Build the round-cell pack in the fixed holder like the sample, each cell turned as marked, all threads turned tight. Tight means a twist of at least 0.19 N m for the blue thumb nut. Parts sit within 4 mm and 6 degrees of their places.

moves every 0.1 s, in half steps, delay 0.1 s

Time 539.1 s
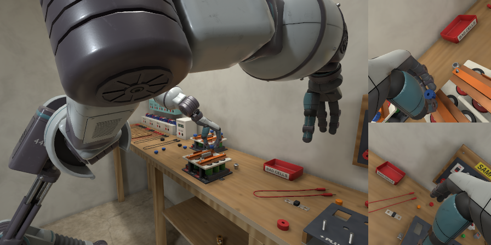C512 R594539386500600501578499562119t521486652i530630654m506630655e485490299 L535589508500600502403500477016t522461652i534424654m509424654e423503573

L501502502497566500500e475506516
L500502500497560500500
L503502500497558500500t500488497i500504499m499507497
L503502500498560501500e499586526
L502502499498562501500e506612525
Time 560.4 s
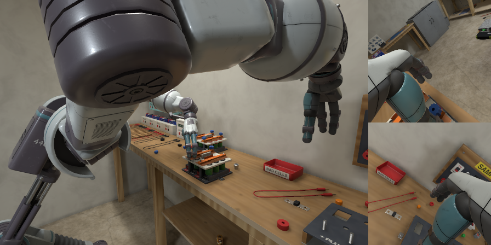C512 R594539386500600501578499562119t521486652i530630654m506630655e485490299 L505586479503599483482517597100t522503653i534382655m509382654e416517581

Lm500493500
Lt500502500m500497500
L502500499
L501500492
L507502482499500498500
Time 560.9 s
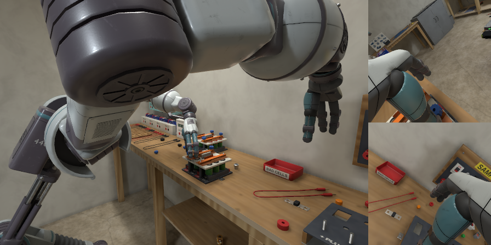C512 R594539386500600501578500562119t521486652i530630654m506630655e485490299 L505586479503598483482518597112t522508653i534375655m509376655e416517581

L521502475
L532502469e541496478
L528502464
L515500457t499494501
L491500457t501491502
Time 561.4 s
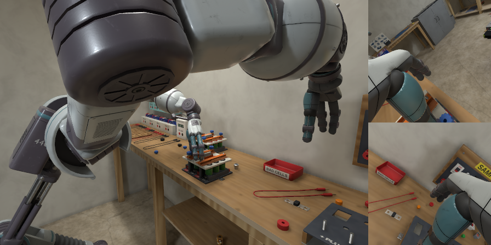C512 R594539387500600501578500562119t521486652i530630654m506630655e485490299 L511586472504598483482518597118t519515651i534375655m509376655e423517577

L471500467t504491503e498482497
L459500488t507495502
L456500508t509499501
L468500528t507503500
L487500539t504506499
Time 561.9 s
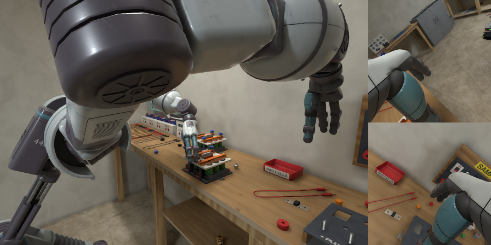C512 R594539386500600501578499562119t521486652i530630654m506630655e485490299 L504586467504598483483518597103t522499655i534375655m509376655e422515577

L508502541t501510498e479506513
L528502534t497510498
L539500516t493509498
L544500495t490505498
L533502474t490498500
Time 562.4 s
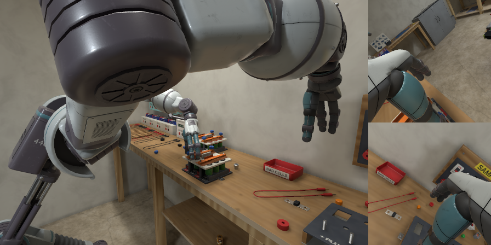C512 R594539387500600501578500562119t521486652i530630654m506630655e485490299 L509586474504598482481518597119t527517651i534375655m509376655e421517579

L515502459t491493501e532488479
L492500459t495490503
L472500466t500489503
L459500488t505491503
L457500509t508494502
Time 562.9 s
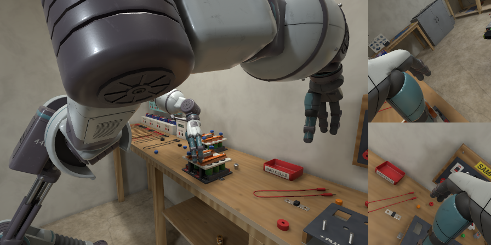C512 R594539386500600501578500562119t521486652i530630654m506630655e485490299 L507586466504598483483518597108t511504653i534375655m509376655e424515576

L466502528t512500501e464500519
L484502542t510506500e466500518
L506502542t507512498e479508513
L527504537t501517497
L540504518t495515497
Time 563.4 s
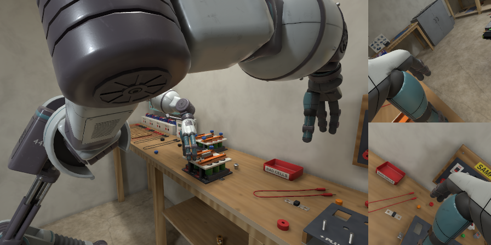C512 R594539386500600501578499562119t521486652i530630654m506630655e485490299 L505586474504598482482518597107t533503654i534375655m509376655e418516580

L545502497t490511497
L533502474t489503499
L515502459t489496501e532488479
L492500459t494490503
L471500467t499487504
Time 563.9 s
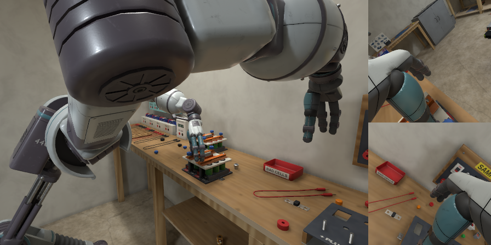C512 R594539387500600501578500562119t521486652i530630654m506630655e485490299 L511587470504598483482518597119t516520649i534375655m509376655e425517576

L459500488t505487504
L456502508t510492503
L466502528t514498502e464500519
L482502540t514506500e466500518
L506502542t507512497
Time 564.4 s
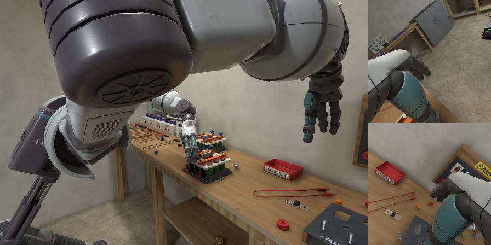C512 R594539386500600501578499562119t521486652i530630654m506630655e485490298 L503586470504598482483518597094t523491656i534375655m509376655e419515579

L526504538t502519496
L540504520t494519496
L544504500t490515497
L534504475t489506499e536494478
L518502457t488500500e537486476
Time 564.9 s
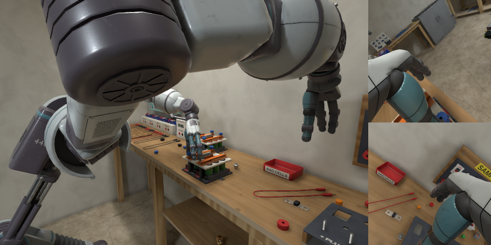C512 R594539387500600501578500562119t521486652i530630654m506630655e485491299 L510587473504598482481518597119t526519650i534375655m509376655e423517577

L496500444t490494502e527490483
L475498442t496491503e517484485
L450502472t502489504
L438500511t505492503
L451498545t505496501
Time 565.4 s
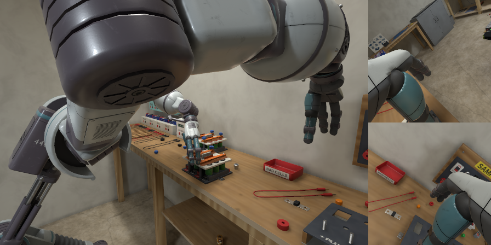C512 R594539386500600501578500562119t521486652i530630654m506630655e485490299 L505587464504598483482517597114t516510652i534375655m509376655e426514575

L477500564t504499501e446514532
L514502564t503501500e473516517
L541502549e501520504
L534502527e509512498
L514500509e505498496
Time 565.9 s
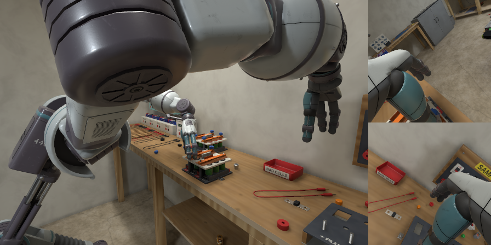C512 R594539386500600501578500562119t521486652i530630654m506630655e485490299 L505587478504598482482519597112t521509653i534375655m509376655e416518581

Le502498499
hold
hold
hold
hold
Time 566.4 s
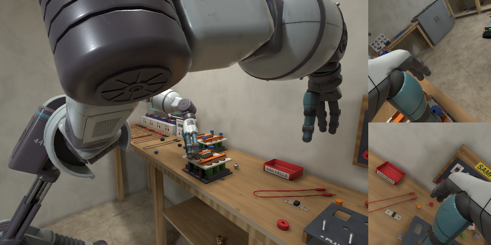C512 R594539386500600501578500562119t521486652i530630654m506630655e485490299 L505587478504598482482518597112t521509653i534375655m509376655e416518581

hold
L500500500
hold
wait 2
L502500499e501510502
Le501526504
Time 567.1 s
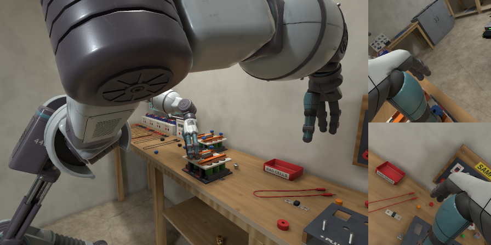C512 R594539386500600501578500562119t521486652i530630654m506630655e485490299 L506587478504598482482518597112t521509653i534375655m509376655e416518581

Re500500500 Le499544508
Re500494500 Le500550510
Le500550507
Le502556506
L501500504500490500500t500497500i500503500m500503500e492546509
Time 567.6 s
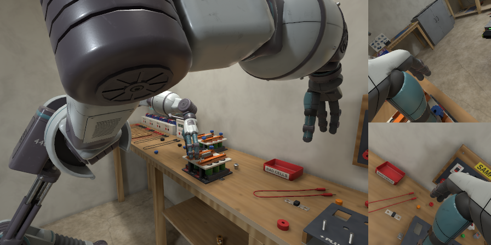C512 R594539386500600501578500562119t521486652i530630654m506630655e485490299 L506587478504598483482518597112t521509653i534375655m509376655e416528583

L503500510501474502500t500494500i500507500m500507500e474512512
L503500515501458502500t500491500i500509500m500510500e461472514
L505498514502446499500t500490500i500510500m500511500e457438512
L503508510500442500500t500489500i500510500m500511500e459422505
Re500502500 L507498510499446498500t500490500i500511500m500511500e468404494
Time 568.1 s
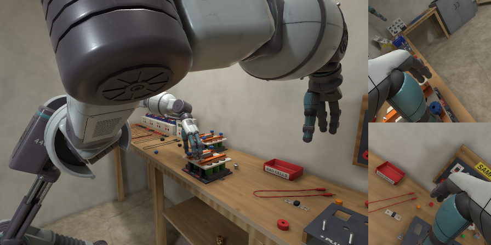C512 R594539386500600501578500562119t521486652i530630654m506630655e485490299 L507588481508599486450517585089t521498654i534387655m509388655e407523586

L503500508500456497500t500490500i500511500m500511500
L500502507502460499500t500490500i500511500m500511500e488404477
L500498507502462499500t500491500i500510500m500511500e493406473
L498500507500462500500t500503500i500511500m500511500
L498502507500458500500i500511500m500511500
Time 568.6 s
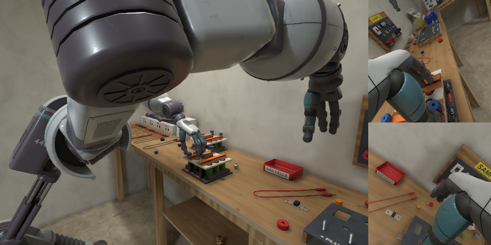C512 R594539386500600501578500562119t521486652i530630654m506630655e485490299 L508587484514599489423517562062t521486654i534403655m509403655e404503582

L500502507500454500500i500506500m500505500
L502502509500450500500i500506500m500505500
L499500508500442500500t500495499i500502499m500501499e524528499
L495500506502428499500t501487499i499505498m500504498
L492500506503416500500t500497500i500502500m500502500e573502471
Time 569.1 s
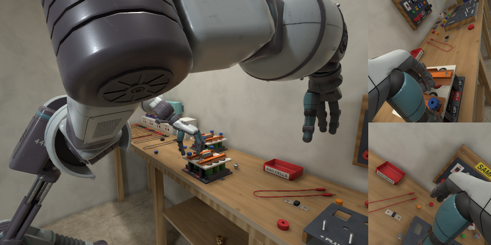C512 R594539387500600501578500562119t521486652i530630654m506630655e485490299 L508588486517599496403517515052t521487653i534415654m509414654e409509582

L492502503502412503500t500498500e598482448
L494504502502412506500t500498500e609476435
L493506500500412510500t500492500e610482427
L490508497495422516500t500490500
L490508493488440521500t500489500
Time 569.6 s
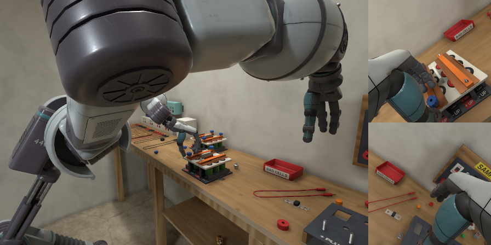C512 R594539386500600501578500562119t521486652i530630654m506630655e485490299 L506588488512599505416513447043t522480653i534416655m509416654e429506570

L490508493489462518500t500489500i500503500m500503500e533506478
L493504498495484511500t500488500i500507500m500507500
Lt500489500i500510500m500510500
Lt500490500i500506500m500505500
L499500498500500500500t500502500i500501500m500505500
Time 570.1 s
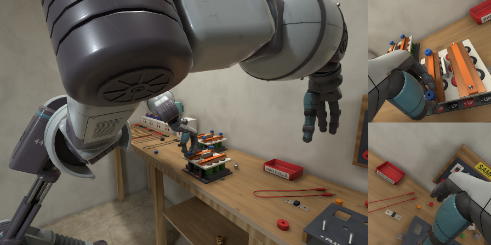C512 R594539386500600501578500562119t521486652i530630654m506630655e485490299 L504589486500600500436500423021t522463653i534422655m509422655e437507565

Lt500494498i499505498m500503498
L500502500t501486495i498510497m499507497
Lt502476492i498513496m499510495
hold
Li498512496m500510496
L500500500500508500500
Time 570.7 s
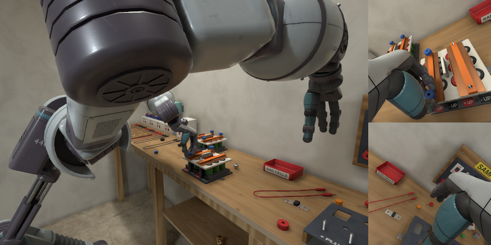C512 R594539386500600501578500562119t521486652i530630654m506630655e485490299 L504589486500600500436500423015t521461653i534425655m509425654e437508565

L500500500500524500500
L500500500498546501500
L500500500498566501500e435512550
L498500501498578501500t501481494i498511496m499508496
L498500501499582498500t500485496i498509497m500506498e417520553
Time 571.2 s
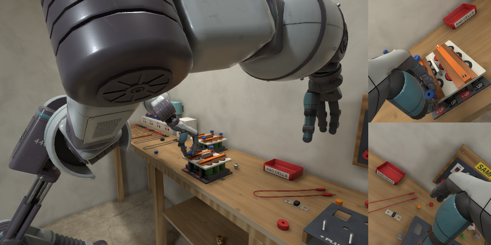C512 R594539387500600501578499562119t521486652i530630654m506630655e485490299 L504589487499600500411499453015t523461653i534424655m509426654e429509571

L500500500499582498500t500483495i498511497m500506498
L500500500497582500500t499481494i498512496m500507497
L500500500497580500500t499478493i498514496m500509496e440512529
L500500500497574500500t498485496i499511497m500506498e456490515
L500500500498568501500m500505498
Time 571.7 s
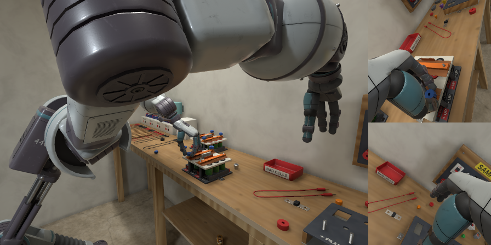C512 R594539387500600501578500562119t521486652i530630654m506630655e485490299 L504589487500600501403500526015t524460653i534424655m509426654e410514583

L500500500498564501500t497483494i498513496m500507497
L500500500498562501500t497480493i498513495m500508496
L500500500500562500500t497479492i498514495
L499500498500564500500t496479493
L499500498500568500500i497514495m500507497
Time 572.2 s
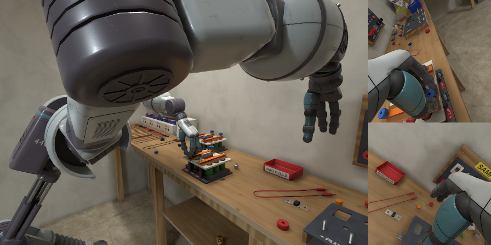C512 R594539386500600501578500562119t521486652i530630654m506630655e485490299 L504589487500600501434500575014t526460653i535423655m509427653e408518585

L499500498500574503500
L500500500500578503500t493480493
L502500499501582502500e565550474
L502500499500584500500e568530468
L499500498500584500500t490480493
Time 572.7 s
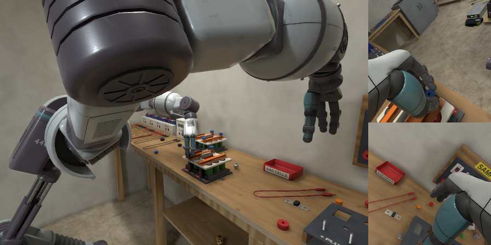C512 R594539386500600501578500562119t521486652i530630654m506630655e485490299 L504590487501600500505500600013t528459653i534424655m508427653e422536581

L499500498501584502500
L499500498503586500500t488480493e579512452
L499500498503586500500e577498449
L496500501503584500500t490480492i498516495m501502499
L494498502504584499500t496480493i498517495m501499501e564488446
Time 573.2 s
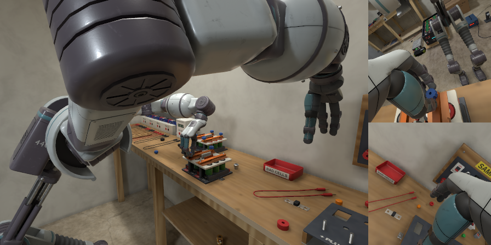C512 R595539386500600501578500562119t521486652i530630654m506630655e485491299 L505590486501600499568500574012t520459653i534421655m508432652e438540571

L495500504504584499500t500480493i498519494m500500501e559460445
L495500504504584499500t504481494i497519494e550416446
Re500506500 L498500507504584499500i497521493e539382444
L499500508506584498500t507483495e532382442
L499502508506570498500e521426457
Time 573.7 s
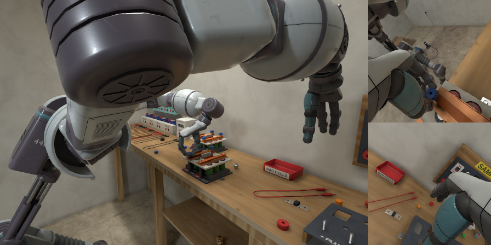C512 R594539386500600501578500562119t521486652i530630654m506630655e485490299 L505590485500600498600500498008t516457651i535422656m508434652e453520554

L499502508504552499500t505483495i496517494m501497501e512454472
L503502510503530498500t505485496i496517495m501497501e507466480
L504502512503512498500t505485496i497516495
Lt506485496i497519494
Lt506486496m500498501
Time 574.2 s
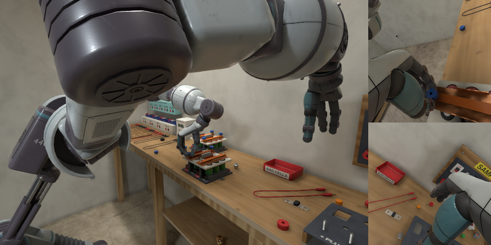C512 R594539386500600501578499562119t521486652i530630654m506630655e485490299 L504589485500600499596500473010t516458652i534422656m509432653e455514550

L504502509503502498500i497517494
L504502509503512498500t507487496i497515495
L503502510503524498500i497517495m500498501
L502502509503532498500t508487496i497518494e501490494
L503502508503534498500t508484496i497519494m500499501e501472487
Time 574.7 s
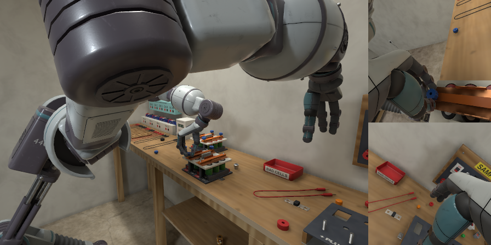C512 R594539386500600501578499562119t521486652i530630654m506630655e485490299 L504589485500600499591500459012t518459652i534422656m509431653e456513549

L504502509502524499500t507482495i497519493e499470488
Lt506481494i497520493m500501500e498484497
Li498519494m501500500
L504502509502500496500t505482495i498517494m500499500
hold
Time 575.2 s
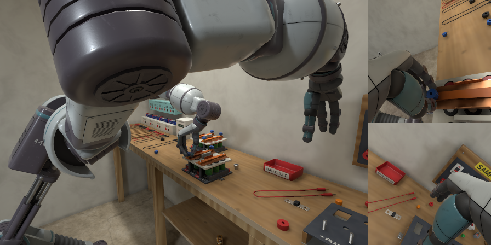C512 R594539386500600501578499562119t521486652i530630654m506630655e485490299 L504589485500600499586500449012t520459653i534422656m509431653e456510547

Lt504485496i498515495
Lt502494498i499506498
Lt500500499i500500501m501500500
Lt500501500i500499500
Lm500499500
Lt501500500i500499499m500498500
L506502508t501502500i500498500m500496500
Lt501506500i499494499m500490501
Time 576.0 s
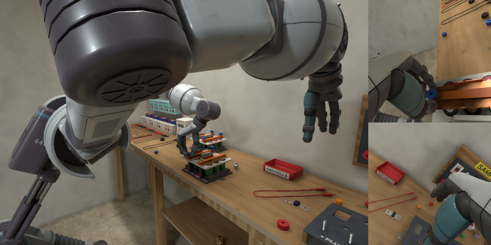C512 R594539386500600501578499562119t521486652i530630654m506630655e485490299 L504589485500600499586500449017t520462653i534420656m509430653e456510547

Lt502510500i499493499m500482501
Lt501510500i500493499m500479501
Lt501506501m500489501
Lt500501501i500499500m500498501
Lt500499500m500503500
